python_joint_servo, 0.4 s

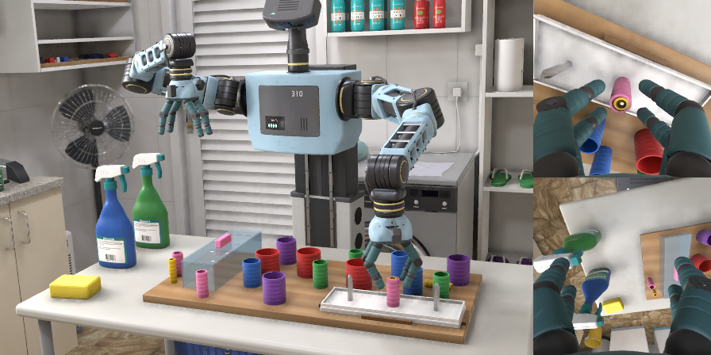R joints 114 52 -84 118 115 -104 -21, 373 -171 1168, 0 0 -100, 0 100 0, 112, tips 19 -66 131, 19 66 131, -19 66 131, -19 -66 131. L joints 92 52 -114 53 -78 73 -61, 552 485 918, 0 4 -100, 50 -86 -4, 36, tips 19 26 131, 19 -26 131, -19 -26 131, -19 26 131. Torso joints 736. Base. Camera 1774 978 1414, -82 -53 -21, -53 85 -4
right.servo_j([1.986, 0.913, -1.474, 2.057, 2.004, -1.817, -0.360])
right.gripper.move(0.112)
right.move_thumb(0.019, -0.066, 0.131)
right.move_index(0.019, 0.066, 0.131)
right.move_middle(-0.019, 0.066, 0.131)
right.move_ring(-0.019, -0.066, 0.131)
left.servo_j([1.606, 0.916, -1.982, 0.919, -1.354, 1.283, -1.072])
left.gripper.move(0.036)
left.move_thumb(0.019, 0.026, 0.131)
left.move_index(0.019, -0.026, 0.131)
left.move_middle(-0.019, -0.026, 0.131)
left.move_ring(-0.019, 0.026, 0.131)
torso.move(0.736)
base.move(0.000, 0.000, 0.000)

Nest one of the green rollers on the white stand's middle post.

right.servo_j([1.987, 0.913, -1.474, 2.059, 2.005, -1.817, -0.359])
left.servo_j([1.764, 1.088, -1.990, 1.281, -1.442, 1.365, -0.838])
left.move_index(0.019, -0.027, 0.131)
left.move_middle(-0.019, -0.027, 0.131)
